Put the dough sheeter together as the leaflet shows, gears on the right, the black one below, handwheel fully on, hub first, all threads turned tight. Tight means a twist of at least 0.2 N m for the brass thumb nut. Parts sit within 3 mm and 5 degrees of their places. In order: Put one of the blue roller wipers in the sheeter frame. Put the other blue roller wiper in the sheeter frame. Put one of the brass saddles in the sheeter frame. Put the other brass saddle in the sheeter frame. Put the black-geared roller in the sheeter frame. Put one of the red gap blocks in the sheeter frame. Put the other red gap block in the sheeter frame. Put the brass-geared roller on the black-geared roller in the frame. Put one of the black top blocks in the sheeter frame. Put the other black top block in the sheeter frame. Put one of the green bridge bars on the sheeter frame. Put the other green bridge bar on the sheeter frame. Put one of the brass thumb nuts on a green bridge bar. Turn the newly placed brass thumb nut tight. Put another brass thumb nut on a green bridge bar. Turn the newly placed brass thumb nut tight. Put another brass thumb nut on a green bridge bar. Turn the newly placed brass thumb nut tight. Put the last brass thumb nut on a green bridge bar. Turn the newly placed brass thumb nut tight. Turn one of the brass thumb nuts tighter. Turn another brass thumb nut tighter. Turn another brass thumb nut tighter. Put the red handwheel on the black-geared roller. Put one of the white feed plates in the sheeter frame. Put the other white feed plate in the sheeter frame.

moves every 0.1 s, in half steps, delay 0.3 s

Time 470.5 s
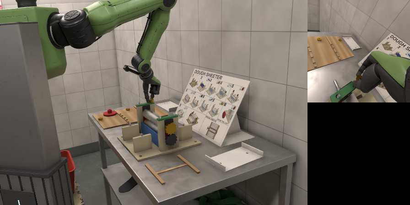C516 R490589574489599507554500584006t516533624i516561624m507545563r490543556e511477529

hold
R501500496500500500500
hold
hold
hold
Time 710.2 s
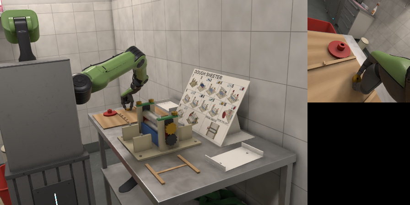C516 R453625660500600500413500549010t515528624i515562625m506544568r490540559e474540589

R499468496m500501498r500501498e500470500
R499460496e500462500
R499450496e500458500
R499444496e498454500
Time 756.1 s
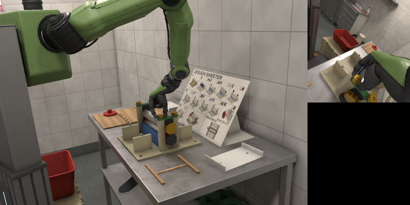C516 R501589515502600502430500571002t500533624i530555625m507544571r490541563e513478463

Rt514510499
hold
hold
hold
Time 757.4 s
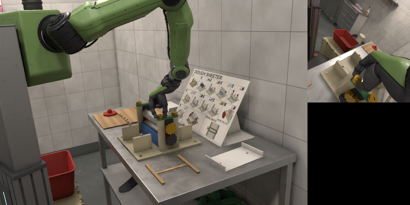C516 R501589515502600502430500571005t501531624i529557625m507544571r490541563e513478463

Rt513494500i487506500
Rt499501500i501499500
Rt499502500i501501500m500500502r500500501
Rt504501500i497503500m499500503r500499503
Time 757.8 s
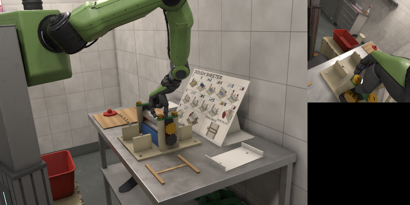C516 R501589515502600502430500571016t507524625i523565625m507544571r490541563e513478463

Rt508500500i491505500m499500503
R499500496502494500500t506498500i495505500m500500502
R499500494503484497500i497503500
R497500497503476495500
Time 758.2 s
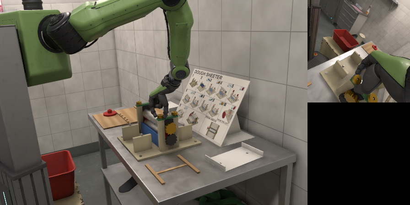C516 R501589515502600502430500571017t513524625i518568626m506544573r490540566e513478463

R497500497503472495500
R497500497503472497500
R497498497505474497500
R497498497505478497500
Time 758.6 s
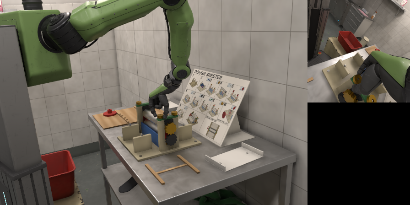C516 R501589514504600505419500559020t515523625i515571626m506544574r490540566e514477466

hold
hold
hold
hold
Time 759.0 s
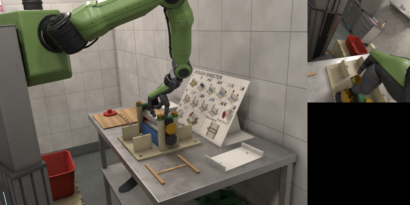C516 R501589514504600508411500546020t515523625i515571626m507544574r490540566e514477469

Rt500509500i500492500
Rt500512500i500488500
Rt500504499i500495499
Rt501513496i502490496m500500498r500500498
Rt503526490i504479490m500500497r500500497
Rt505535484i506470485m500500497r500500497
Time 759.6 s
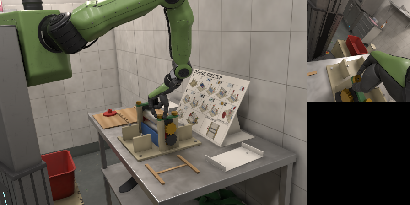C516 R501589514505600508411500546011t515528625i515564626m507544574r490540566e514477470

Rt504534485i505471486m500500497r500500497
Rt505535484i506470486m500500497r500500497
Rt505535485m500500497
Rm500500497r500501497
hold
R496498499498506500500t506535484m500500497r500501497
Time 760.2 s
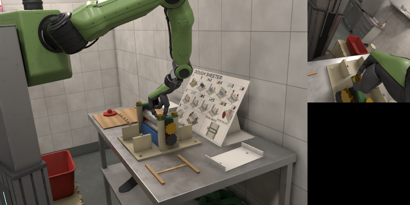C516 R501589514504600508411500546009t514530624i516562624m507544569r490540561e514477470

R496498501495518503500
R494496501495530503500m500500497r500501498
R494496501495534503500
R496496501493534506500
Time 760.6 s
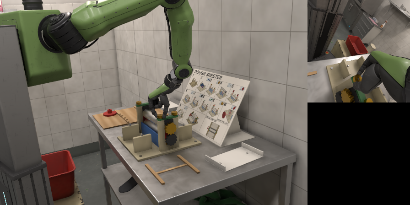C516 R501589514504600507413500549009t514529624i515562624m507544566r490541558e514477469

R498496502493534508500t511536484i506471486m500501499r500501499
R498496502493534508500
R500496502493536508500
R501496504493536508500t515536484i505472487
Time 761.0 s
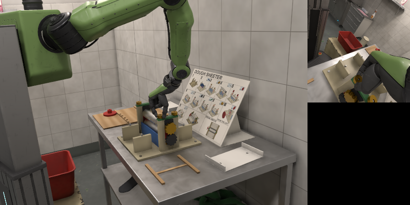C516 R501589514501600501427500569009t509529624i516561624m507544564r490542556e514478464

R501496504494534509500
R503496503495528507500t518536484
R500498502499516504500
Rt521536484
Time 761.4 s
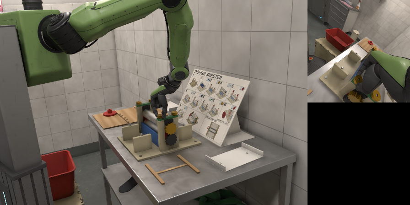C516 R501589514494600496446500584009t506530623i517561624m507545563r490543555e513480459

hold
Rt522537483
R500500500500500500500
Rt509536483i504474487
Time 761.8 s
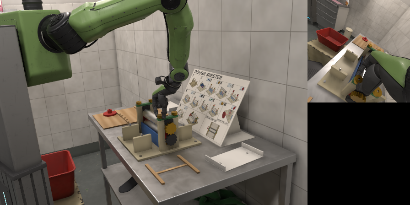C516 R501589514491599496454500589008t505530623i518561624m507545563r490543555e513480458

Rt493512495i504474486
R511500496t492504500i505476487
hold
Rt493506498i505475487
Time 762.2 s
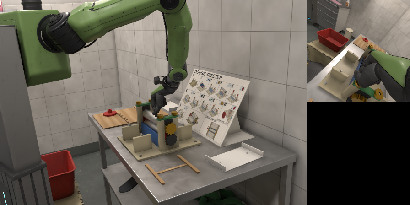C516 R499589515490599495454500589000t528559612i517553622m507545563r490543555e513481458

Ri505474486
Rt494505497
R512500498t494501499i504480490m500500501r500500501
R514498497502502498500t492484505i500496498m500500502r500498505
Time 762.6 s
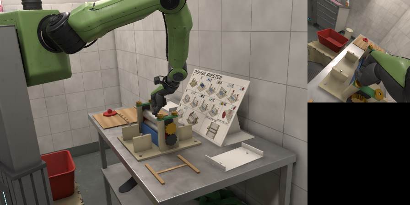C516 R499589515490599495454499589000t527559614i517554623m507545563r490543555e513480458

R514498499t490468508i498514503m499500506r500497509
R514498497499502496500t490464509i497519504m499499509r500498508
R512500498500502498500t491470506i497519503r500499506
R512504498t489473505i499509501m500499504
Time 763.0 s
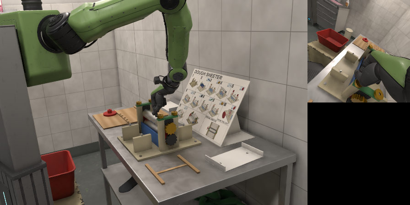C516 R499589515490599496454499589000t526555615i516555623m507545565r490542559e513480458

R512506498t487474505i499502500m500500502r500500501
Rt486475504i500499500
Rt495494501m500500501
Rt502506500
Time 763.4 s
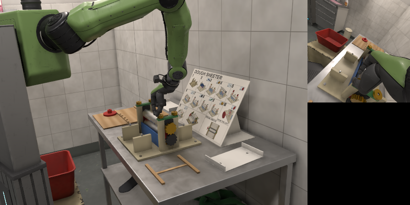C516 R499588515490599495455500589010t523534620i514574627m506544573r490540566e513480458

Rt505510500
Rt504508500
R500500498500498498500
R501500496501488496500
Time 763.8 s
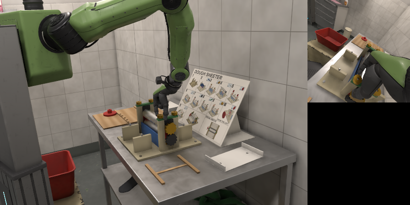C516 R501589515490599496455500589030t511514624i514573627m506544574r490540566e513480458

R499500494503480495500
R497500495503476493500
R497500497503476493500
R499500496503476493500
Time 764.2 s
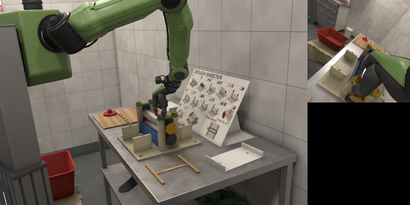C516 R501589515492600496452500588022t515522624i514573627m506544574r490540566e513480459

R499500494505476495500
R499500496505476495500
R499500496503476495500
R497500497503476495500
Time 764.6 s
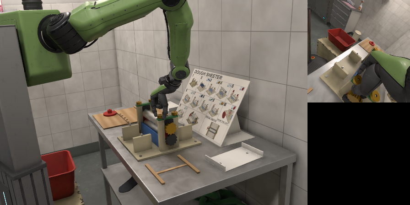C516 R501589514498600497435501576022t515522624i514573627m506544574r490540566e514478464

R498498498505476495500
R498498498505476497500
R497500497505476497500
R497500497505476497500
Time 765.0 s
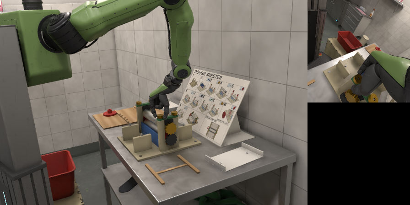C516 R501589514502600500422501563022t515522624i514573627m506544574r490540566e514477468

R498498498503476497500
R498498498505476497500
R498498498505480497500
R498500498502488500500
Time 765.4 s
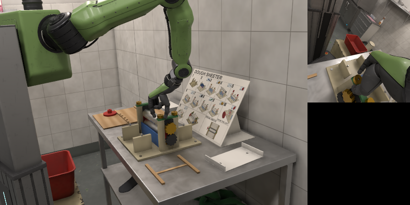C516 R501589514504600505413501549022t515522624i514573627m506544574r490540566e514476471

R499500496500496500500
hold
hold
hold
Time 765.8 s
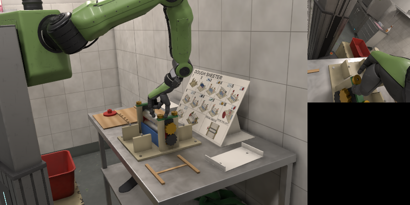C516 R501589515504600508407501536022t515522624i514573627m506544574r490540566e514476475

R498498498t500499500i500497500
Rt500507500i500487500
Rt500510500i500487500
Rt500511501
Rt500500499i500491499
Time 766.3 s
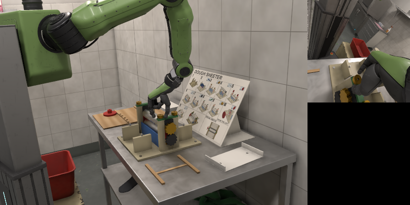C516 R501589514504600508407501536021t515522624i514572627m506544574r490540566e514476474

Rt501507498i502483496m500500498r500500498
Rt501514495i503477492m500500497r500500497
Rt501512497i503482494m500500497r500500497
Rt501510497i502485495m500500497r500500497
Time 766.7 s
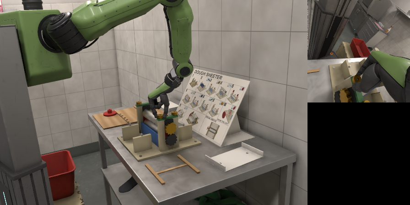C516 R501589514504600508407501536011t515527625i515563628m506544574r490540566e514476474

Ri502486495m500500497r500500497
Rt501514496i503482493m500500497r500500497
Rt502516496i504479492m500500497r500501497
R501500496500508500500t502519494i505476490m500500497r500501497
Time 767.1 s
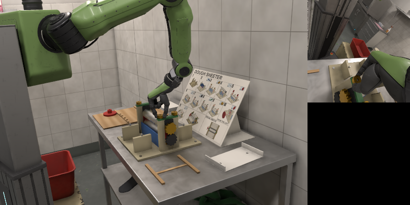C516 R501589515504600508407501536011t515526624i515560627m506544571r490540563e514476474

R501500496498522500500t502520494i505475490m500500497r500501497
R501500496497530503500m500500497r500501498
R503500495497532503500t504521494m500500497
R503500497497532503500
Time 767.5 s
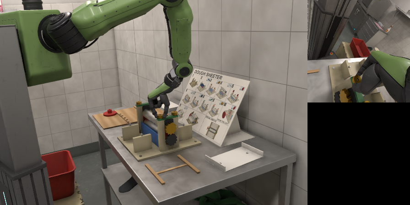C516 R501589515504600507409501541010t515527624i515560627m506544566r490541558e514476472

R504498499497532503500t507520494m500501498r500501499
R504498499495532505500t508519494i505476490m500501499
R504500499495534505500t509518495i504477491
R506500499495534505500
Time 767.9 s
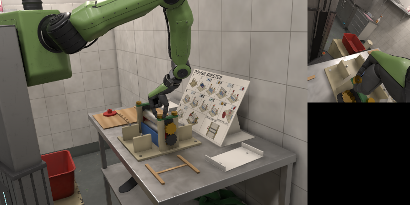C516 R501589514503600503420500560010t511527624i515560627m506544563r490542557e514478466

R506498499493534508500t512518496i504478492
R508498498493534508500t514518496i504479492
R508500498494534509500
R506500499496534509500t516516496
